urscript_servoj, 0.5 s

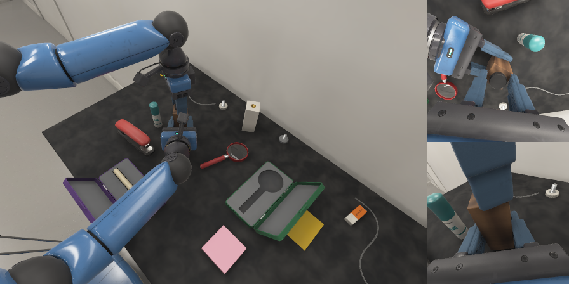R joints -5 12 70 67 -38 104, 655 -38 38, 70 63 -34, 67 -74 0, 44. L joints -24 51 44 0 -96 -4, 651 -42 116, 0 0 -100, 48 88 0, 38. Torso joints 727. Base. Camera 333 -415 619, 46 35 -82, 64 -77 3
servoj([-0.0884, 0.2064, 1.2303, 1.1725, -0.6602, 1.8112]) # right
rq_move(136) # right
servoj([-0.4252, 0.8988, 0.7753, -0.0027, -1.6740, -0.0728]) # left
rq_move(151) # left
set_torso([0.727])
set_base([0.000, 0.000, 0.0000])

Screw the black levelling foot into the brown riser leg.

servoj([-0.0885, 0.2068, 1.2301, 1.1704, -0.6608, 1.8138]) # right
rq_move(160) # right
servoj([-0.4234, 0.9012, 0.7695, -0.0011, -1.6748, 1.0482]) # left
set_base([0.000, 0.000, -0.0002])
